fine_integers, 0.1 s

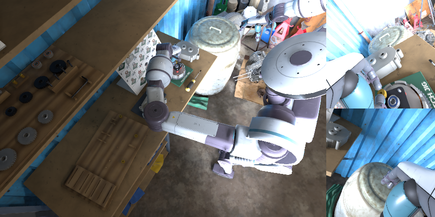R 299 -654 151, -1 0 -100, 94 -35 0, 119, tips 21 -14 152, 30 130 154, 6 130 155. L 694 -255 100, 1 0 -100, -1 100 0, 3, tips 25 -41 133, 27 -74 136, 9 -55 80. Base. Camera 324 556 1185, 23 -37 -90, -89 -44 -5
29923,-65373,15093,-25805,-17912,101,11900,2130,-1358,15191,2992,12958,15360,576,13026,15451,69409,-25535,10026,-228,31289,-65,317,2471,-4121,13340,2700,-7440,13599,866,-5515,7964,0,0,0

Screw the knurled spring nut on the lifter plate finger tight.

29925,-65352,15137,-25806,-17917,91,11900,2125,-1353,15192,2996,12954,15362,572,13023,15453,69281,-25588,9923,4657,31040,-68,0,2489,-4875,12945,2862,-6542,13209,865,-5517,7953,1,-8,2
